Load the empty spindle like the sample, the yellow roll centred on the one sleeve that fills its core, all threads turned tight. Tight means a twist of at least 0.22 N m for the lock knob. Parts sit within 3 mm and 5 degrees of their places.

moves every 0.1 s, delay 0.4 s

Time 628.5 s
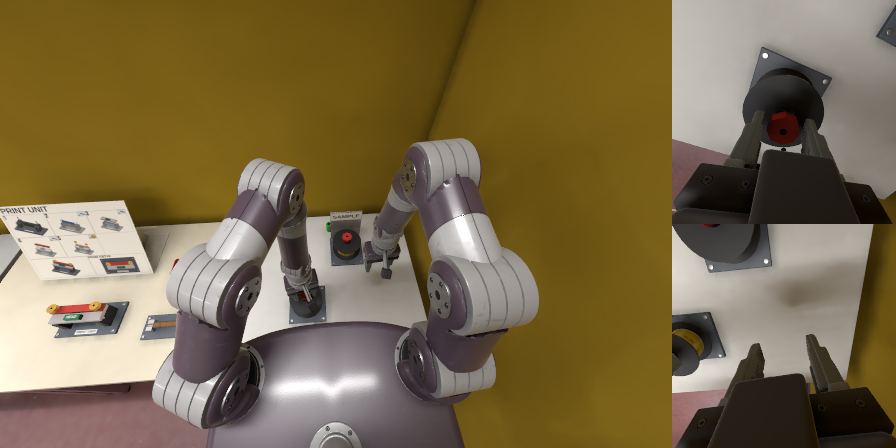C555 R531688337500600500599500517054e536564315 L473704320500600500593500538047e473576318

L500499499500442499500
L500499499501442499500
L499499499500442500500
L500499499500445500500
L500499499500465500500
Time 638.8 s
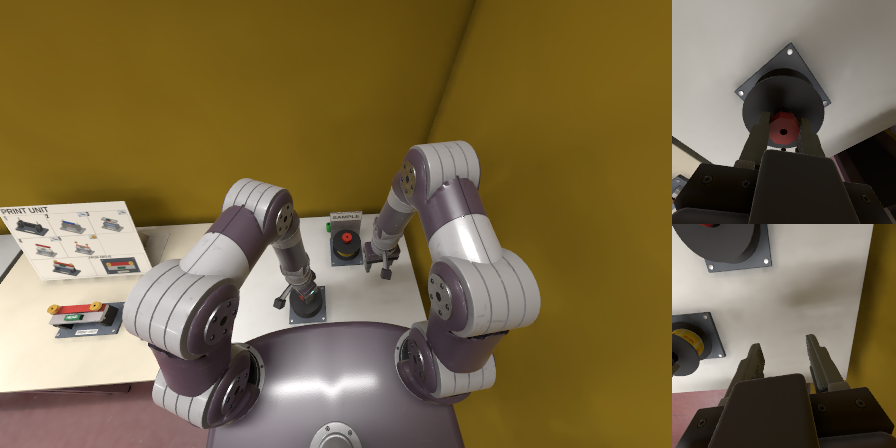C555 R531688337500600500599500517054e536564314 L473705320501600500564499423034e469578309

L500499498501558500500
L500499498501558500500
Re500500501 L500499498501558500500e498502493
L500499498501558500500
L500499498501558500500
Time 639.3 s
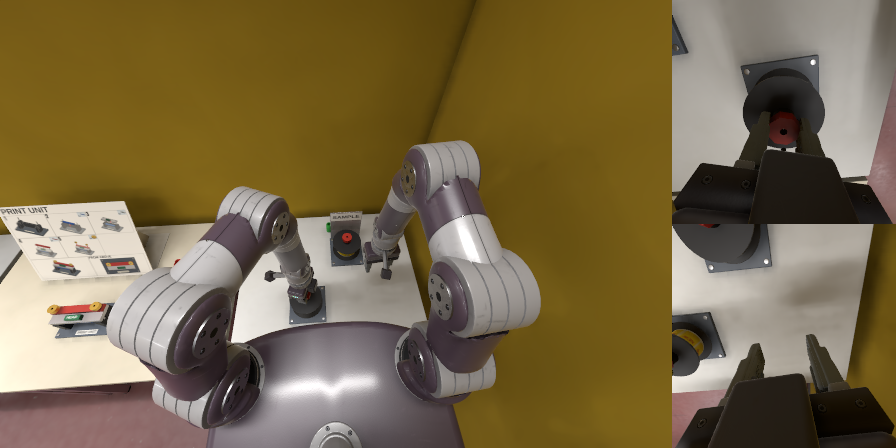C555 R531688337500600500599500517054e536564314 L473705319500600499466499406034e468579305

L500499498500554500500
Re500500502 L500499498500537500500e499501498
L499499498500518500513
L499499498500503500500
L499499498500492499500
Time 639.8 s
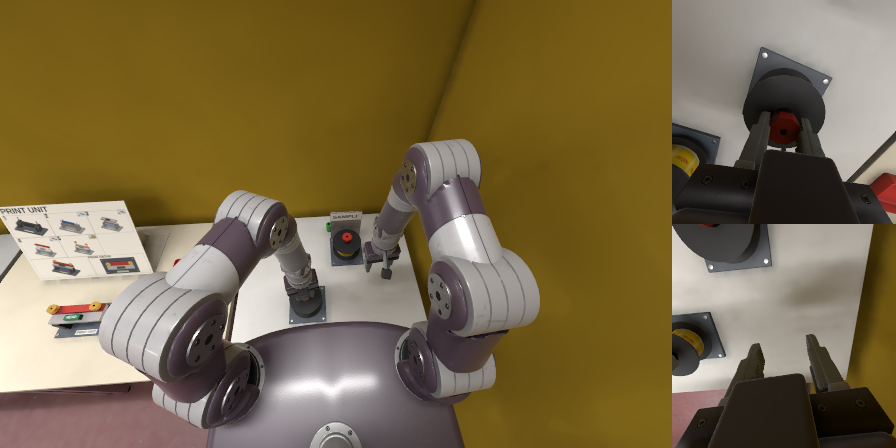C555 R531688337500600500599500517054e536564314 L473704320499600499402499483034e468579303

L500499500501472499500
L500500500500453500500
L501500499500444500500
L500500499500442500500
L500499499500442500500
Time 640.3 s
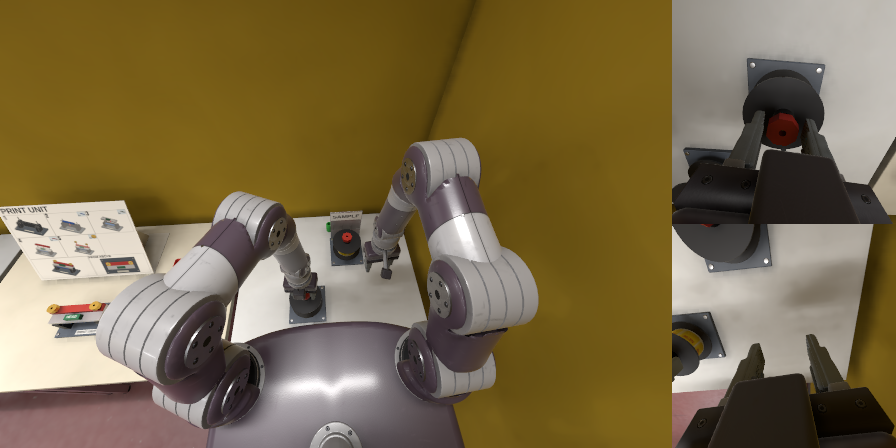C555 R531688337500600500599500517054e536564315 L473704320500600499400500503047e467579303

L500499499500442500500
L500499499500442500500
L500500499500442499500
L500500499500442499500e501499504
L500499499500442500500
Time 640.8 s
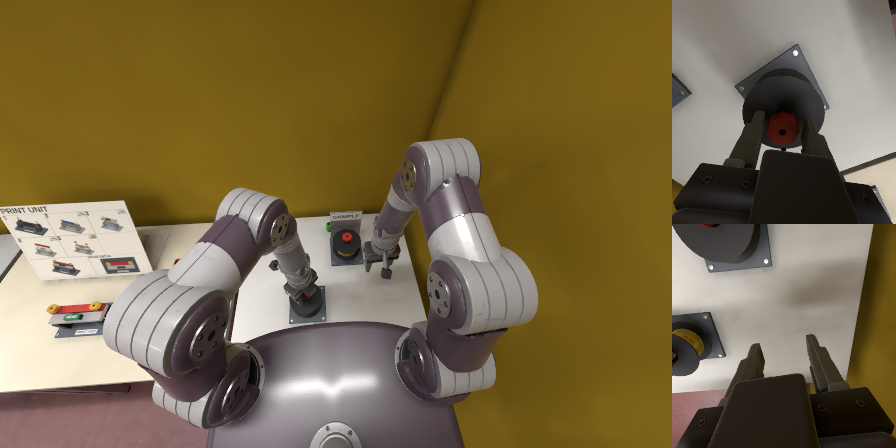C555 R531688337500600500599500517054e536564315 L473704320500600500447500415047e468579305

L500499499499442500500
L500500499500442500500
L500499500500442500500
L499499499500442499500
L500499499500442499500
